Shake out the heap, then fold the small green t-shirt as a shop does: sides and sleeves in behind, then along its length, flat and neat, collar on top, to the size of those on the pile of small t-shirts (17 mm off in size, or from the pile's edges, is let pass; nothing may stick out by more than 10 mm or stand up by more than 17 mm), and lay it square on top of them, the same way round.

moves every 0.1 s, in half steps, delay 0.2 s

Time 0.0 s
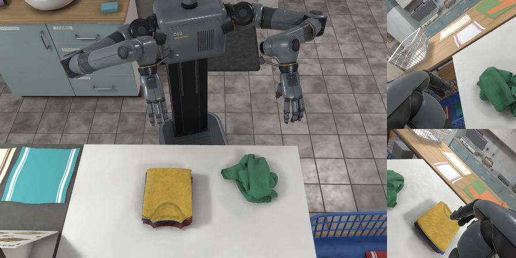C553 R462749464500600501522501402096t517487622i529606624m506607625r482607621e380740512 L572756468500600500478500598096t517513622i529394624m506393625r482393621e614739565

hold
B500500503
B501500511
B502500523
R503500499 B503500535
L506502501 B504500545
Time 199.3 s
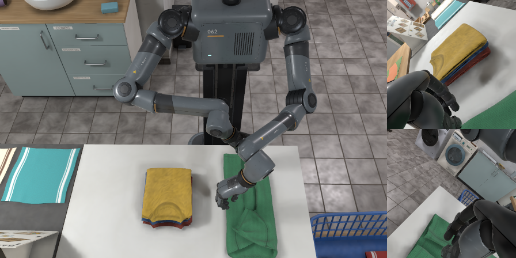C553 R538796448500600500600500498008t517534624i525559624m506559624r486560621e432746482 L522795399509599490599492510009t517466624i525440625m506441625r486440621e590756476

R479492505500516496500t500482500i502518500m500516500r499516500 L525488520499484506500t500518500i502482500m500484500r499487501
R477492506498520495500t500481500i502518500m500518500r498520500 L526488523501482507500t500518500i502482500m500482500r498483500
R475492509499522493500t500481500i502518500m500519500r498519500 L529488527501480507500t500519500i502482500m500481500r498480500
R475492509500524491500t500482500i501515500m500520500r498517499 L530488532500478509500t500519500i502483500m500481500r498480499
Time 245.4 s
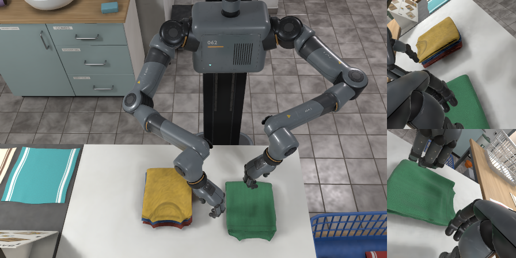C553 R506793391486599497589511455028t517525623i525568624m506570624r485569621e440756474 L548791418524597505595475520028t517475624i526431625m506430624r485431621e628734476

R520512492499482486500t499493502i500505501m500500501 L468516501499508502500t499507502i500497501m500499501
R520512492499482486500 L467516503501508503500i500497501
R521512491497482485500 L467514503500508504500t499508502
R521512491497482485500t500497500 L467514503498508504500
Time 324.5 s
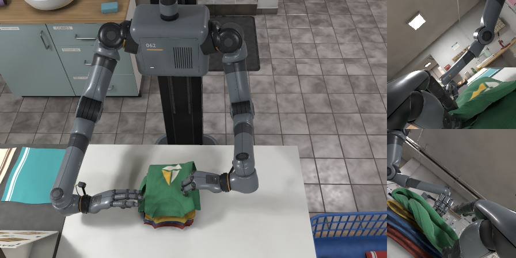C553 R433803397579561499561421499076t516535624i531623615m506633617r480629611e393764475 L485793409436577500577564499000t516464625i524448625m506449625r487452621e539786491

R503516499
R505512496499500502500i500503498
R511514497e527488487
R518512500e526502494
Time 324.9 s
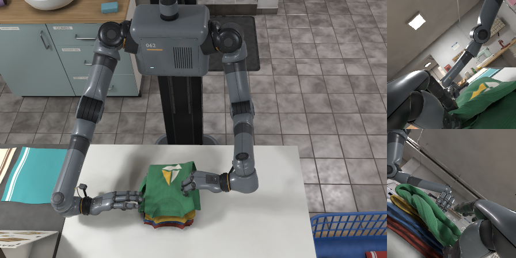C553 R434806397579561499561421499076t516537622i531625614m506633617r480629611e396759471 L485793409436577500577564499000t516464625i524448625m506449625r487452621e539786491

R521510502i500501499e515506501
R519502499e507512508 L500498500
R521502500e506528514
R521500500
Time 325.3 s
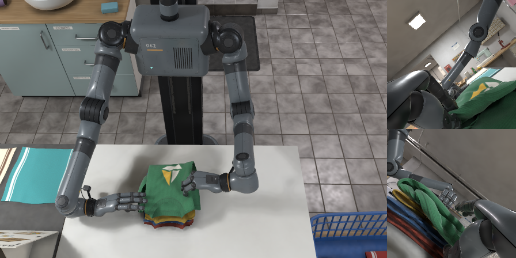C553 R437809396579561499561421500077t516537622i531628612m506633617r480629611e400758469 L485793409436577500577564499000t516464625i524448625m506449625r487452621e539786491

R520498501
R516492500
R514486499
R511482501
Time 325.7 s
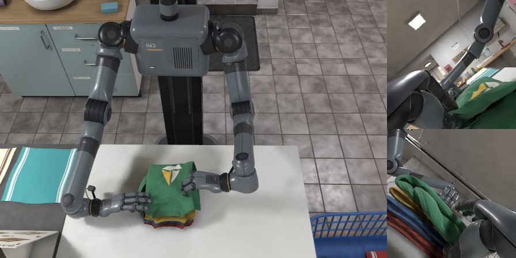C553 R441809396579562499562421500077t516537622i531628611m506633617r480629611e402764472 L485793409436577500577564499000t516464625i524448625m506449625r487452621e539786491

R505480503
R502480501t501500499
R500482500
R500484500
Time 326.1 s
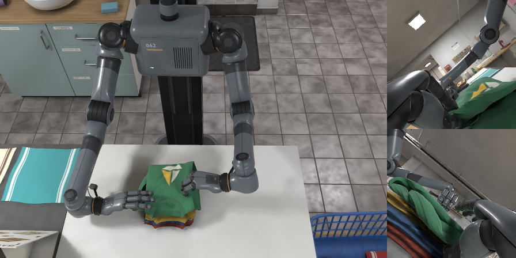C553 R444805396579562499562421499077t516537622i531628611m506633617r480629611e402769476 L485793409436577500577564499000t516464625i524448625m506449625r487452621e539786491

R499488502
R499490502
R500490500
R500492500
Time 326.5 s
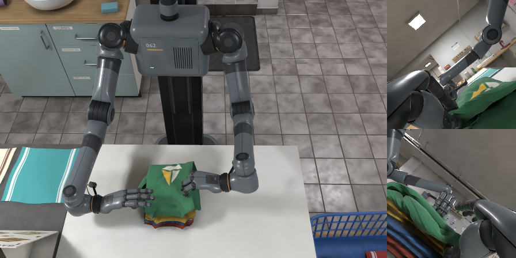C553 R443802396579562499562421499077t517537621i531628611m506633617r480629611e402771477 L485793409436577500577564499000t516464625i524448625m506449625r487452621e539786491

hold
hold
hold
hold
